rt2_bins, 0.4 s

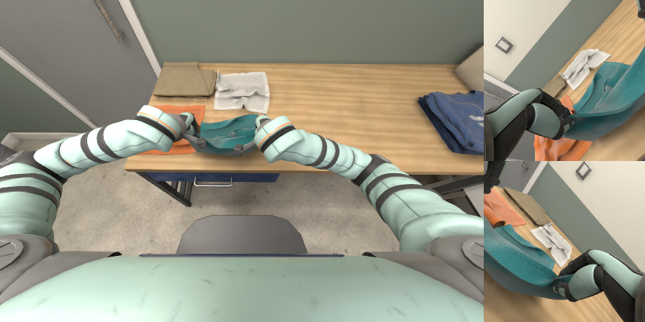R 407 -54 972, 16 1 -99, 99 0 16, 1, tips 14 31 104, 17 45 104, 5 45 104. L 413 151 971, 9 0 -100, -100 0 -9, 0, tips 17 -38 102, 19 -46 105, 7 -43 104. Base. Head 0 57. Camera 108 1 1383, 46 0 -89, 0 -100 0

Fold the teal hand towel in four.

0 141 122 172 128 134 129 255 128 128 128 128 128 128 128 128 128 138 124 172 128 128 128 255 128 128 128 128 128 128 128 128 128 128 128 128 128 128
